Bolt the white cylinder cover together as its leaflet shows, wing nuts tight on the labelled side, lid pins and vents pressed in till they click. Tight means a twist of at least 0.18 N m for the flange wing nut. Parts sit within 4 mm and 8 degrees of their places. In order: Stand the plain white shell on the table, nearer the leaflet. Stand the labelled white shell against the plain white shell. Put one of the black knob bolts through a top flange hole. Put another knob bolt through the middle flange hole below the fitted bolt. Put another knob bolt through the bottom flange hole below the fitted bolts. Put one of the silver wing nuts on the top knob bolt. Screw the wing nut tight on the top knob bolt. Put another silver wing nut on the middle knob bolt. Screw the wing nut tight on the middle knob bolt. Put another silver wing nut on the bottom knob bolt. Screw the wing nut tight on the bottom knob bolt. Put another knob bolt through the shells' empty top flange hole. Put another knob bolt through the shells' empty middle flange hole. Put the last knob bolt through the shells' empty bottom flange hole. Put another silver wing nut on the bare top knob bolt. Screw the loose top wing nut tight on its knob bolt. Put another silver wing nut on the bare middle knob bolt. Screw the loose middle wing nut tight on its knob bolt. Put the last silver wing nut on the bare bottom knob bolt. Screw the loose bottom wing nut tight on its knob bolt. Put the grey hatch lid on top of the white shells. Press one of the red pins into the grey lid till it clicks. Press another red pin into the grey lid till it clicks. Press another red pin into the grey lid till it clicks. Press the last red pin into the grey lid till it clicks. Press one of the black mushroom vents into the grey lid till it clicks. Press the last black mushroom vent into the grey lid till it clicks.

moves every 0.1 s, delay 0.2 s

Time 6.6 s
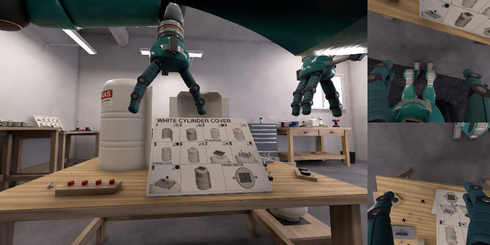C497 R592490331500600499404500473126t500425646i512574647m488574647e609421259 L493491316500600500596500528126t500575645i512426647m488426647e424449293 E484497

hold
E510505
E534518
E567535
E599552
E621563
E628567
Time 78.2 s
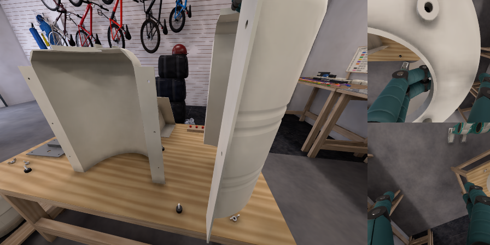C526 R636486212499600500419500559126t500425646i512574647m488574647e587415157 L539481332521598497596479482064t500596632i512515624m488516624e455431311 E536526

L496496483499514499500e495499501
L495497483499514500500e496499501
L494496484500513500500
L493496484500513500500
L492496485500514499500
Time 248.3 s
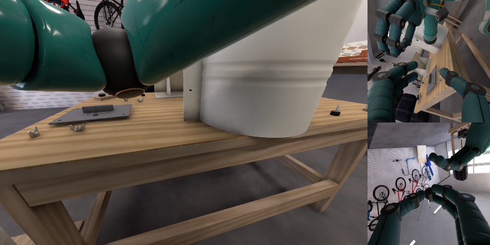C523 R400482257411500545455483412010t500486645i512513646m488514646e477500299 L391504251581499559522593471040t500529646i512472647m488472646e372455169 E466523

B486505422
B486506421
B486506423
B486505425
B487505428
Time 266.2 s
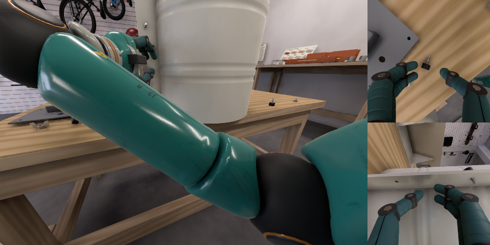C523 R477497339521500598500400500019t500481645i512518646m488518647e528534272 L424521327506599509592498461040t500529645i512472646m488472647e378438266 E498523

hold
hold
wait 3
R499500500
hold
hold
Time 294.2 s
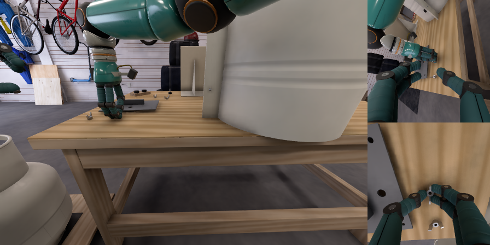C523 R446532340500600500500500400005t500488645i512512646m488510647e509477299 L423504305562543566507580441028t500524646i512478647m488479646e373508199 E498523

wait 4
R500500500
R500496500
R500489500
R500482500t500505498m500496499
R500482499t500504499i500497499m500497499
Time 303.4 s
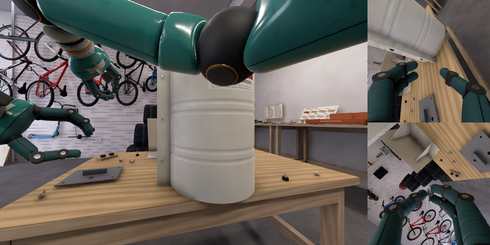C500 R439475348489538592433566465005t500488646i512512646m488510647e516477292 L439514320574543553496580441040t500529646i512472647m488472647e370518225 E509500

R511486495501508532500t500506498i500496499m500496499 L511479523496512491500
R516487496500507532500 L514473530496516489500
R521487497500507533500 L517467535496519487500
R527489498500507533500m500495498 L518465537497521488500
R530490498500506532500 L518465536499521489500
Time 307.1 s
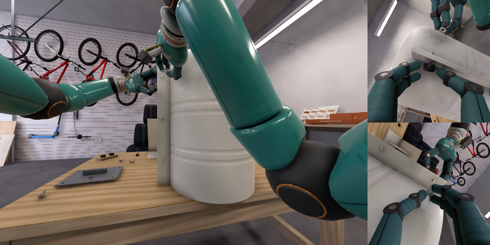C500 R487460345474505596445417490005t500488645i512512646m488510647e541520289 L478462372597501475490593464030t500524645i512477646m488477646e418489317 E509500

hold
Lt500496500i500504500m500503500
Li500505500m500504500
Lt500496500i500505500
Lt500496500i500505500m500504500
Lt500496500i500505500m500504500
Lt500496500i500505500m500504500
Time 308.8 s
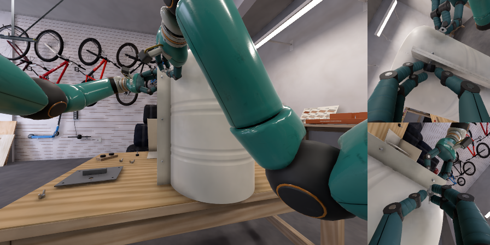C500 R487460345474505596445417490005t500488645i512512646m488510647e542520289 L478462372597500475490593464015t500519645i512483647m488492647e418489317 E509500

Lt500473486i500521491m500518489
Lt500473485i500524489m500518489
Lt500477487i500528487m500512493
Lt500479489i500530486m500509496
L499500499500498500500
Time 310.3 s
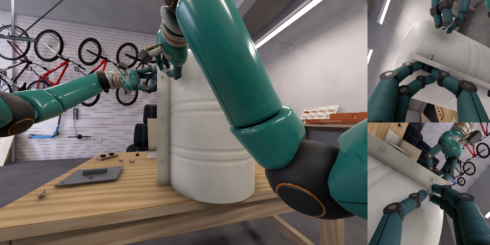C500 R487459345474505596445417490005t500488645i512512646m488510647e541520289 L477462370600502495497593464000t500512643i512482647m488507640e406499310 E509500

hold
hold
R498500503499502500500
R495499507499503500500
R492498512499505501500t500505498i500497499
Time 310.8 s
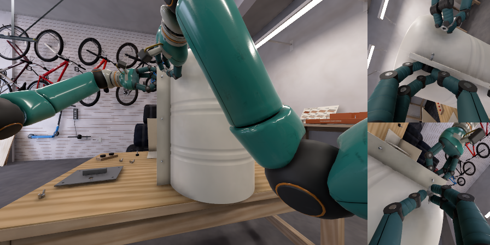C500 R487459345474505596445417490005t500488646i512511646m488510647e541520289 L477462369600502500498593464000t500512643i512482647m488507641e403500308 E509500

R490498516498506501500
R491498516498505500500
R494499513499503500500
R497500509
R498500506
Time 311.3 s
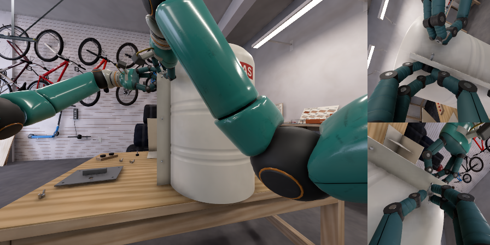C500 R483459352483508598445417497005t500488646i512511646m488510647e536515290 L477461369600502500498593464000t500512643i512482647m488507641e403500308 E509500

Rt500506498 Lt500479490i500531484
Ri500496499
hold
Rm500496499
hold
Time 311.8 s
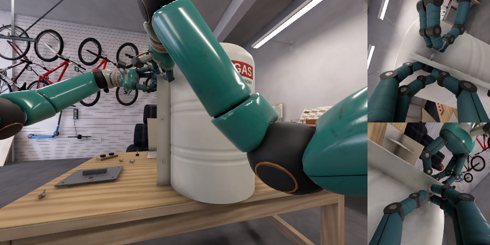C500 R482459355483508598445417498005t500489646i512512646m488510647e535514291 L477461369600502500498593464000t500512643i512482647m488507641e403500308 E509500

R501499501
R501499503
R500500503
R500500503 Lt500478489i500532483
R500499503
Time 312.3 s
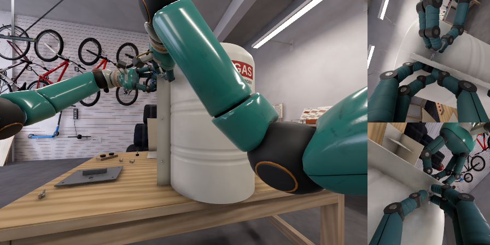C500 R482458355483508598445417498005t500489646i512512646m488510647e536514291 L476461369600502500498593464000t500512644i512483647m488507641e403500308 E509500

R500499503
R499500503
hold
R500499501
hold
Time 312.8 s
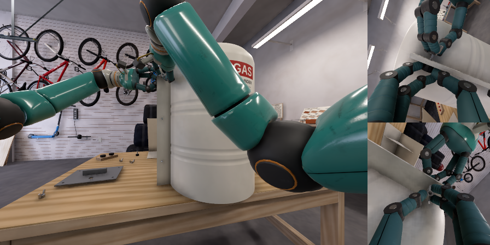C500 R482458357483508598445417498005t500489646i512512646m488510647e536513291 L476461369600502500498593464000t500512644i512483647m488507641e403500308 E509500

hold
R500500501
R499500503
R499500504499500502500
R499500504499500505500
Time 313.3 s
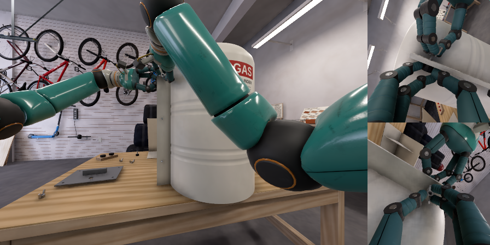C500 R481458358483508598445417498005t500489646i512512646m488510647e536513291 L476461369600502500498593464000t500512644i512483647m488507641e403500308 E509500

R499500503498500510500
R500500501496500514500
R500500501495500516500
R499500501496500517500
R499501501496500518500
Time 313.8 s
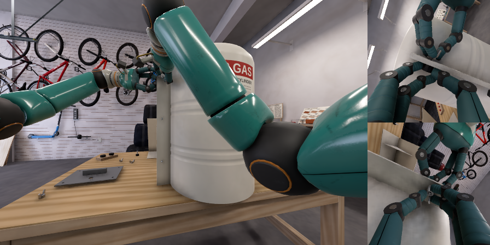C500 R481458359482510598457410501004t500489646i512511646m488509647e533514290 L476461369600502500498593464000t500512644i512483647m488507641e403500308 E509500

R499501501496500517500
R499501501496500514500 Lt500479490i500533482m500509494
R499501501497500511500
R500501501498500507500
hold
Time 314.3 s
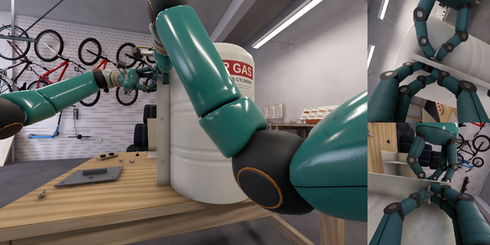C500 R481459359478512597486401509004t500488646i512511646m488509647e527516286 L476461369600502500498593464000t500512644i512483647m488507641e403500308 E509500

hold
Rt500505498i500498500
Rt500502500i500499500m500499500
Rt500499500i500501500m500501500
Rt500498500i500502500m500502500
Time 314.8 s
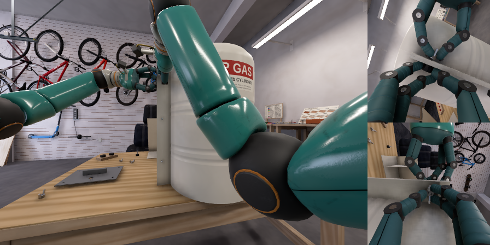C500 R481459359478512597492401511005t500488646i512511646m488510647e526517285 L476461369600502500498593464000t500512644i512483647m488507641e403500308 E509500

Rt500497500i500504500m500503500
Rt500496500i500505500m500504500
Rt500494499i500508500m500508499
Rm500506499
Ri500505501m500503500
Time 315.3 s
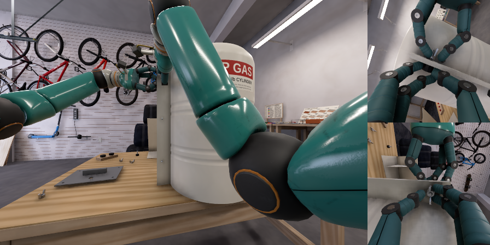C500 R481459359478512597492401511013t500484646i512516646m488514647e526517285 L476461369600502500498593464000t500513644i512483647m488508640e403500308 E509500

Rt500499500i500504501
Ri500504501
Ri500504501
hold
R500499497
R501499493i500503502e504500502 Li500533481
R502499489500500501500i500499501e509501504
R503501486500500502500i500495500e511503504
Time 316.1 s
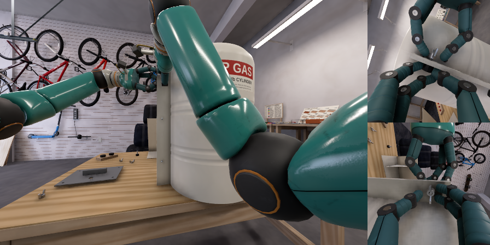C500 R481459359478512597492401511023t500480645i512522646m488518647e526517285 L476461369600502500498593464000t500513644i512483647m488508640e403500308 E509500

R502507483501501504500i500495499e507510497
R502511483501502506500
R501510486501501506500
R500508490501501504500
R500504495501501502500
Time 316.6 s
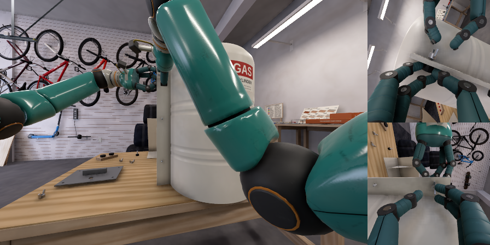C500 R482461351478510597498400510021t500480645i512519647m488518647e530521284 L476461369600502500498593464000t500513644i512483646m488508640e403500308 E509500

hold
hold
Rt500501500
Rt500510501i500498502m500499502
Rt500526500i500498506m500499506
Rt500544493i500493508m500493507
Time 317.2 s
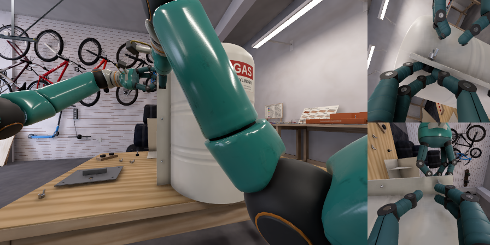C500 R482463349479508597502400508020t500481645i512519647m488518647e530524282 L477461369600502500498593464000t500513644i512483646m488508640e403500308 E509500

Rt500548484i500495506m500491505
Ri500492502
Rt500521487i500493500m500491500
Rt500516489i500492499m500487498
Rt500515490i500493499m500489499
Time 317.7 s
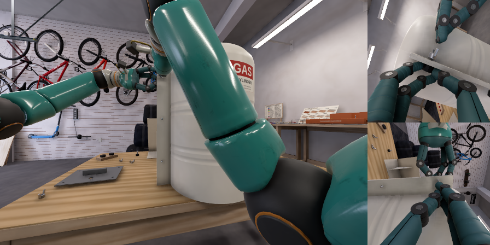C500 R482463349479508597502400508000t500520644i512522657m488521657e530524282 L477461369600502500498593464000t500513644i512483646m488508640e403500308 E509500

R501500500501500497500
R504500504503500480500t500515490
R507499507506500462500m500490499
R508497506508500454500m500488498
R508496503509500454500m500487498e533476524
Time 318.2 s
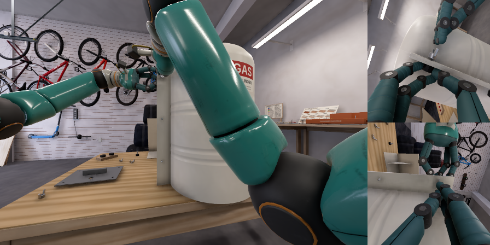C500 R484463350481508598481402505000t500520644i512523657m488522658e532523284 L477461369600502500498593464000t500513644i512483646m488508640e403500308 E509500

R507495501509500454500m500490498e533473522
R506493501509500454500m500488498e531471520
R505492501509499454500m500489498
R503493501508499457500m500488498
R502495500505500474500
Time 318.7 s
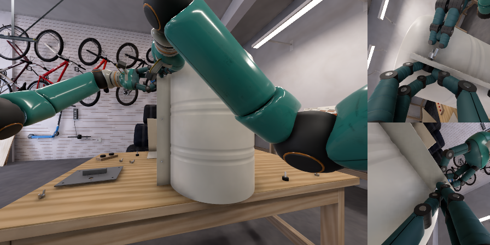C500 R487461351487504599412453491000t500520644i512523657m488522657e549509296 L476461369600502500498593464000t500513644i512483646m488508640e403500308 E509500

R501498500502500492500m500488498 Lt500479490i500534480
hold
hold
R496501503
R493502507499500504500
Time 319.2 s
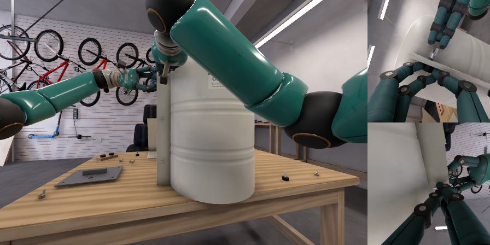C500 R488459352488501599402484488000t500520644i512523657m488521657e556501300 L476461369600502500498593464000t500513644i512483646m488508640e403500308 E509500

R493504508496500519500
R495506507492500536500
R496507504491500544500
R496507501491500545500e475527484
R496506500491500545500e474524482
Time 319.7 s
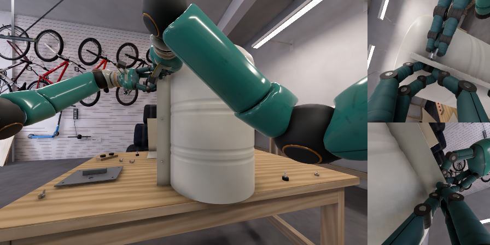C500 R485461355487505599415449491000t500520644i512522657m488521657e550507298 L476461369600502500498593464000t500513644i512484646m488508640e403500308 E509500

R495504500491501545500e472522480
R494503500490501545500e470519479
R494502500491501542500e472516479
R497502500495501526500
R500501501498500509500
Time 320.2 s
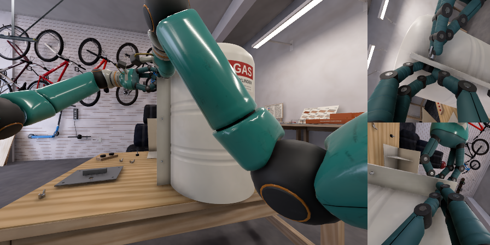C500 R482463354480509598483402506000t500520644i512522657m488522657e535519287 L476461369600502500498593464000t500513644i512484646m488508640e403500308 E509500

hold
hold
R504500497504500479500
R508499494509500458500
R509497492510500451500
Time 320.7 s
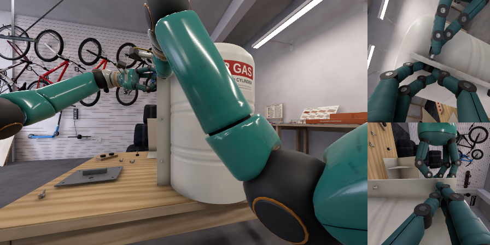C500 R482464354479509597495400508000t500520644i512522657m488522657e531522284 L476462369600502500498593464000t500513644i512484646m488508640e403500308 E509500

R508495492510500451500e533476523
R506494496510500451500
R505493499510500451500
R503492500509500451500
R501491500509500452500
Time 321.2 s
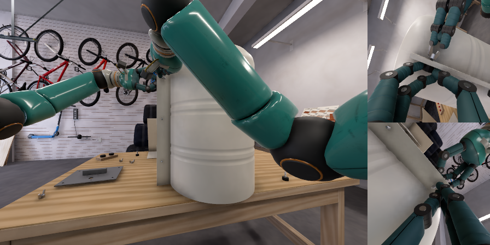C500 R486462351487505599417444492000t500520644i512522657m488521657e547512295 L476462369600502500498593464000t500513645i512484646m488508640e403500308 E509500

R500491500509499452500e524461513
R499491500510499451500e524457511
R497491499510500452500
R495491499509500453500
R495492499509500452500
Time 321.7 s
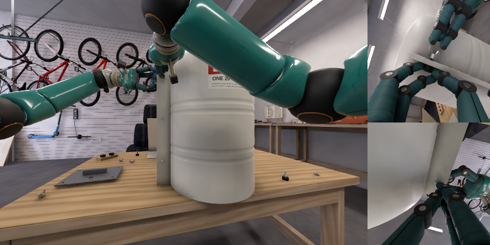C500 R486457351487496599407535490000t500520644i512522657m488521657e560491303 L476461369600502500498593464000t500513645i512484646m488508640e403500308 E509500

R494494498510500451500
R493495498510500452500
R493496498509500452500
R493498498509500452500e505458494
R492499498510500451500e502456491
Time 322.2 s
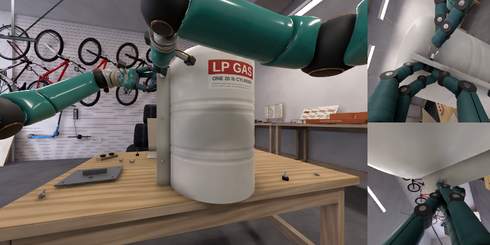C500 R483453350482490598472596504000t500520644i512522657m488521657e567469304 L476461369600502500498593464000t500513645i512484646m488508640e403500308 E509500

R493500498509500452500
R494502498508500455500
R497501499505500472500
hold
R500500500500500499500
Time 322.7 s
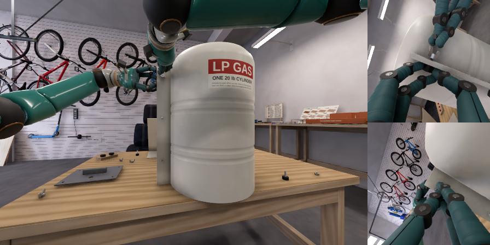C500 R479453350474492596555581522000t500520644i512522657m488521657e568447299 L477461369600502500498593464000t500514645i512484646m488508640e403500308 E509500

hold
R500500500
R499503503
R500504507499499504500
R501502509495499521500
R504498508492500539500
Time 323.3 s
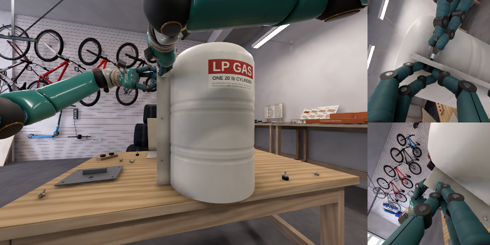C500 R479454351474492596557579522000t500520644i512522657m488521657e568446298 L476461369600502500498593464000t500514645i512484646m488508640e403500308 E509500

R505498505490500547500
R507499503490500548500
R507501502491500548500
R507503502490501548500i500493499e493537504
R506504502490500548500
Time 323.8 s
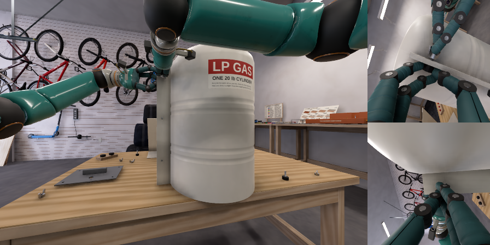C500 R481454354480491598485599506000t500520644i512521657m488521657e568462303 L476461369600502500498593464000t500513645i512484646m488508640e403500308 E509500

R505506501491500549500
R504508501490500549500
R503508501490500548500
R502509501490500548500i500493499
R500509501490500548500e480536492
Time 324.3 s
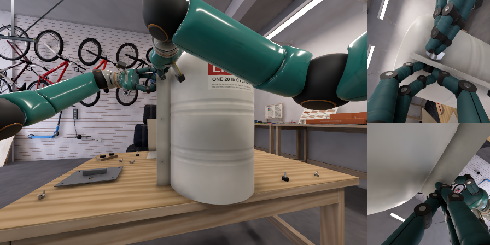C500 R485456355487496599412546490000t500520644i512520657m488521657e563485303 L476462369600502500498593464000t500513645i512484646m488508640e403500308 E509500

R498509500490500549500e478535490
R497509500490501548500e475535488
R495508499490500548500e472533485
R494507499490500548500e472531482
R493506499490500549500i500493499e469528480
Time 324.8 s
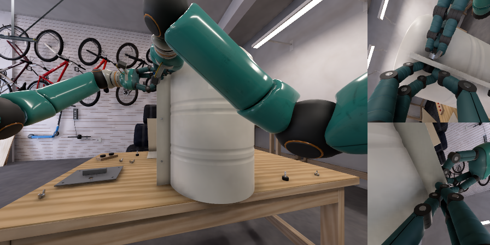C500 R486460355487505599411456490000t500520644i512521657m488521657e552505299 L476461369600502500498593464000t500513645i512484646m488508640e403500308 E509500

R492505499490501548500e468525478
R491504499490501548500e467522476
R492502499491500545500e469518477
R495501499495500528500
Ri500493499
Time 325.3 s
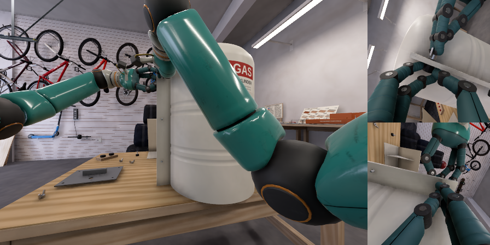C500 R482464354480510598482402506000t500520644i512521657m488522657e535520287 L476462369600502500498593464000t500513645i512484646m488508640e403500308 E509500

hold
hold
R502499498504500479500
R506497495509500459500
R508495493511500452500i500493499
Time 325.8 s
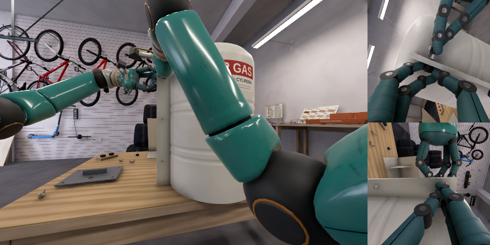C500 R482464354479509597494401508000t500520644i512521657m488522657e530522283 L476461369600502500498593464000t500514645i512484646m488508640e403500308 E509500

R508495493510500451500e533476523
R506494496509500451500e532471522
R505493499509500452500e529469520
R503493500510500452500e528467517
R502492500510500452500e526464515
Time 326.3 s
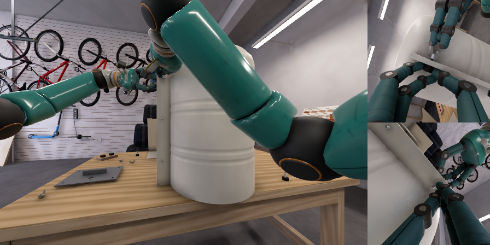C500 R486461351487505599417445492000t500520644i512522657m488521657e546512295 L476462369600502500498593464000t500514645i512484646m488508640e403500308 E509500

R500491500509500451500
R499492500509500451500
R498492499510500451500
R496493499509500452500
R494494499509500452500
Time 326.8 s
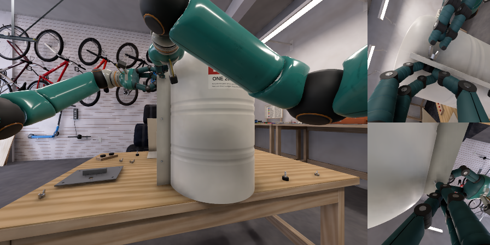C500 R486457351488496599407536490000t500520644i512522657m488521657e560491303 L476461369600502500498593464000t500514645i512484646m488508640e403500308 E509500

R494495498509499452500e513458500
R494496498509499452500e512457498
R493497498510500452500e507459496
R493499498510500452500e505460495
R493500498509500451500
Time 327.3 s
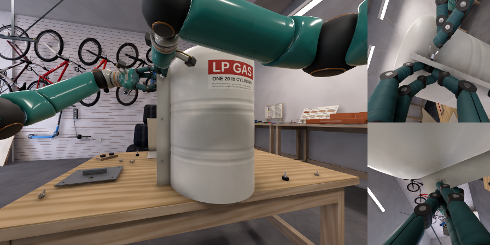C500 R483454350481491598473596504000t500520644i512522657m488521657e567469304 L476461369600502500498593464000t500514645i512484646m488508640e403500308 E509500

R493502499509500451500
R493502499509500455500
R496502503506500472500
R498500507501500494500
R500499509495500519500
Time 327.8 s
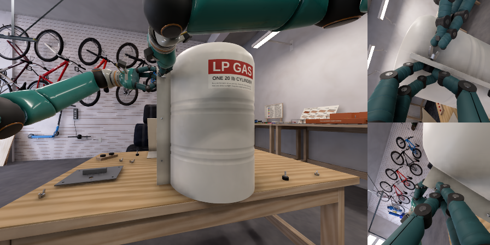C500 R479455350473492596555580522000t500520644i512522657m488521657e568448299 L476461369600502500498593464000t500514645i512484646m488508640e403500308 E509500

R502497508491500539500
R506498506490500548500
R508499503491500549500e500538508
R507501501491500549500e496538506
R507502502490500550500e494539504
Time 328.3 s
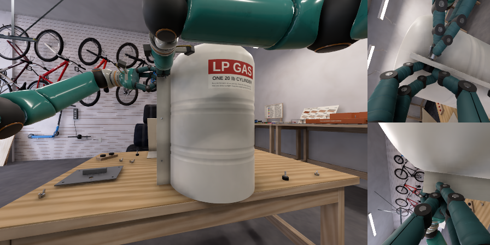C500 R480454354478491597505599510000t500520644i512521657m488521657e568458302 L476461369600502500498593464000t500514645i512484646m488508640e403500308 E509500

R506504502490500549500
R505506502491500549500
R504507501491500549500
R503508501490500549500i500493499
R502508501490500549500
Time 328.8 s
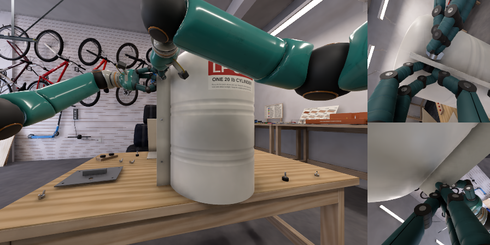C500 R484456355486494599422563493000t500520644i512521657m488521657e564480304 L476462369600502500498593464000t500514645i512484646m488508640e403500308 E509500

R500509501491500549500e481537492
R499509500491500548500
R497508500490500548500
R495508500490500549500
R494507499490500549500
